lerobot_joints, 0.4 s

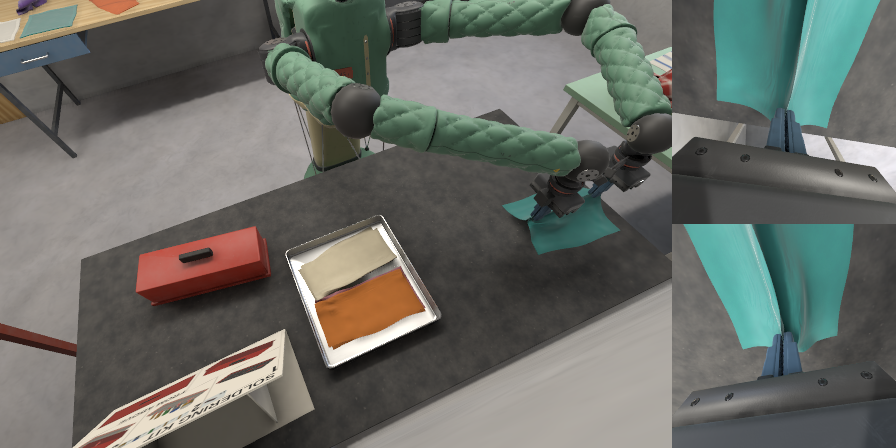R joints 107 -2 -111 62 115 -80 -29, 889 218 56, -1 0 -100, 100 -4 -1, 3. L joints 106 50 -107 83 100 -87 -61, 893 409 55, 0 0 -100, -100 4 0, 2. Torso joints 451. Base. Camera 1146 -420 805, -52 14 -84, 38 92 -8
{"right_j1.pos": 106.9, "right_j2.pos": -2.0, "right_j3.pos": -111.0, "right_j4.pos": 61.8, "right_j5.pos": 115.3, "right_j6.pos": -79.9, "right_j7.pos": -29.3, "right_grip.pos": 2, "left_j1.pos": 105.9, "left_j2.pos": 49.7, "left_j3.pos": -106.6, "left_j4.pos": 82.6, "left_j5.pos": 100.3, "left_j6.pos": -86.6, "left_j7.pos": -60.9, "left_grip.pos": 2, "t1.pos": 451.1, "forward.pos": 0.0, "left.pos": 0.0, "turn_left.pos": 0.0}

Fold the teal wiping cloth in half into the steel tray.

{"right_j1.pos": 109.6, "right_j2.pos": -2.0, "right_j3.pos": -109.4, "right_j4.pos": 60.5, "right_j5.pos": 116.9, "right_j6.pos": -83.2, "right_j7.pos": -30.2, "right_grip.pos": 3, "left_j1.pos": 108.4, "left_j2.pos": 49.3, "left_j3.pos": -104.6, "left_j4.pos": 81.4, "left_j5.pos": 101.4, "left_j6.pos": -90.8, "left_j7.pos": -61.3, "left_grip.pos": 0, "t1.pos": 450.5, "forward.pos": 0.0, "left.pos": 0.0, "turn_left.pos": 0.0}
